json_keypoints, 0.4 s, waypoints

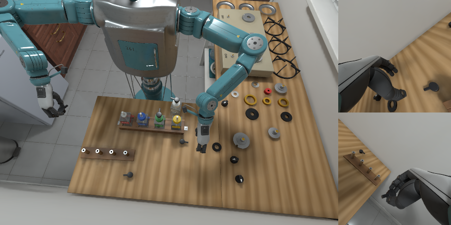R 499 -286 228, 0 0 -100, 99 11 0, 19, tips 15 29 124, 24 63 125, 6 64 125. L 539 349 123, 1 -1 -100, -98 -20 -1, 54, tips 15 -12 125, 24 -82 126, 7 -81 125. Base. Camera 765 232 893, -42 -5 -90, -12 99 1
{"right": {"points": [499.5, -286.3, 347.7, 479.8, -288.0, 227.7, 519.0, -283.8, 227.7], "thumb": [15.4, 29.1, 123.8], "index": [23.9, 62.9, 125.3], "middle": [6.4, 64.1, 125.3]}, "left": {"points": [537.8, 349.6, 243.4, 502.2, 341.7, 123.2, 574.9, 356.3, 123.6], "thumb": [15.5, -12.2, 124.6], "index": [23.8, -81.7, 125.7], "middle": [6.5, -81.1, 125.1]}, "base": [0.0, 0.0, 0.000]}

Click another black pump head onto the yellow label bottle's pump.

{"right": {"points": [499.9, -286.1, 347.4, 487.4, -287.0, 227.4, 512.3, -284.3, 227.4], "thumb": [16.5, 45.4, 118.9], "index": [22.7, 55.1, 123.2], "middle": [6.1, 55.9, 122.1]}, "left": {"points": [537.7, 349.5, 243.4, 501.9, 341.7, 123.1, 575.1, 356.2, 123.6], "thumb": [15.7, -11.8, 124.5], "index": [23.9, -81.8, 125.7], "middle": [6.3, -81.2, 125.7]}, "base": [-2.5, 7.1, 0.022]}
